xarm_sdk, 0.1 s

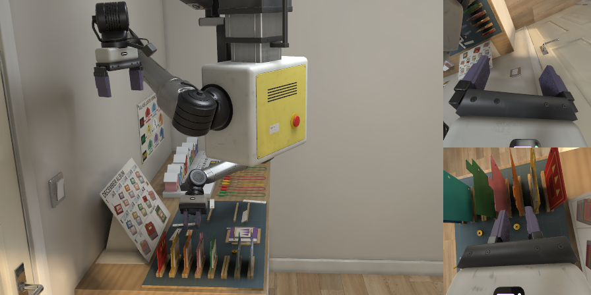R 270 28 130, -42 64 -64, 84 54 -1, 30. L 140 391 671, -3 -1 -100, -1 100 -1, 94. Base. Camera -829 1178 855, 61 -74 -27, -78 -63 -3
right.set_servo_cartesian([269.6, 28.3, 130.2, -179.5, -50.0, 122.5])
right.set_gripper_position(271)
left.set_servo_cartesian([139.8, 390.6, 671.0, -179.2, -1.7, -179.6])
left.set_gripper_position(850)
base.move(0.0, 0.0, 0.0)

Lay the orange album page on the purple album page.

right.set_servo_cartesian([267.2, 30.9, 127.3, -179.8, -50.0, 122.8])
left.set_servo_cartesian([139.6, 390.7, 671.1, -179.2, -1.7, -179.6])
